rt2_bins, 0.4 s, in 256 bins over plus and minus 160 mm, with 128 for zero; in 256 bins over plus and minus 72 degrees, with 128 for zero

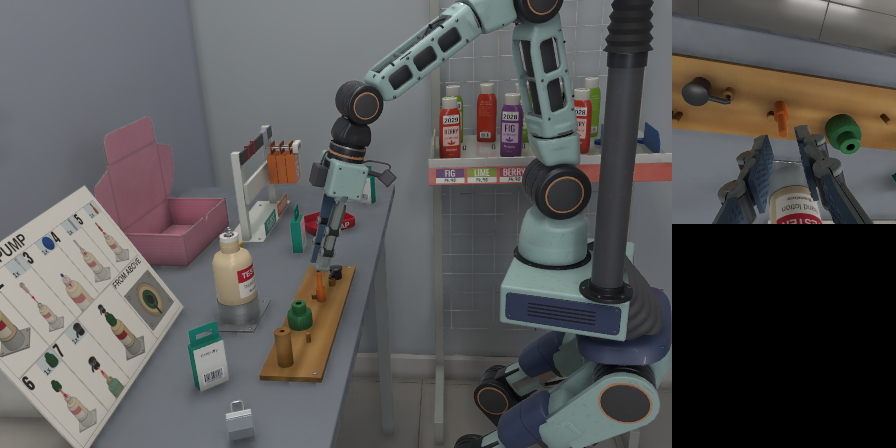R 390 314 100, 24 20 -95, -66 76 0, 25. Base. Camera -109 1242 574, 42 -83 -37, -90 -42 -7

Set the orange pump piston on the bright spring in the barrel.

0 129 129 124 128 128 128 208 128 128 128
